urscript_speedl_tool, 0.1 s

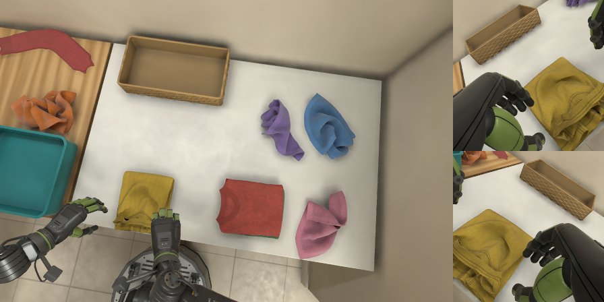R -201 770 -84, -24 97 5, -8 -7 99, 41, tips 15 19 124, 21 74 125, 4 75 126, -13 75 122, -28 77 109. L -388 773 -59, 25 97 -4, -39 6 -92, 41, tips 15 -19 124, 21 -75 125, 4 -75 125, -13 -75 122, -28 -77 109. Base. Camera 897, 0 98 19, 100 0 0

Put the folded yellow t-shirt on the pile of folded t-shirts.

speedl(in_tool([-0.010, 0.066, 0.012, 0.09, -0.08, 0.02]), a=5) # right
rq_move(146) # right
set_thumb([0.000, 0.000, 0.000]) # right
set_index([0.000, 0.000, 0.000]) # right
set_middle([0.000, 0.000, 0.000]) # right
set_ring([0.000, 0.000, 0.000]) # right
set_little([0.000, 0.000, 0.000]) # right
speedl(in_tool([-0.021, -0.065, 0.009, -0.13, -0.04, 0.06]), a=5) # left
rq_move(145) # left
set_thumb([0.000, 0.000, 0.000]) # left
set_index([0.000, 0.000, 0.000]) # left
set_middle([0.000, 0.000, 0.000]) # left
set_ring([0.000, 0.000, 0.000]) # left
set_little([0.000, 0.000, 0.000]) # left
set_base([0.000, 0.000, 0.00])
